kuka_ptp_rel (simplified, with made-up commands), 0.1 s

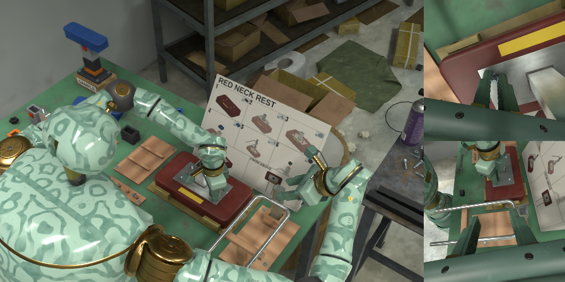R joints 66 63 -41 90 -97 115 -104, 470 -296 261, -7 74 -67, 100 9 -1, 47. L joints 105 -5 -119 78 -96 74 -156, 459 -62 68, 0 -1 -100, 55 83 -1, 12. Torso joints 323. Base. Camera -290 -664 1298, 54 44 -72, 61 -79 -2

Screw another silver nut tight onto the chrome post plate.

L: PTP_REL {A1 -0.03, A2 -0.13, A3 0.01, A4 -0.17, A5 0.02, A6 0.04, A7 -0.12}
L: GRIP(21.8)
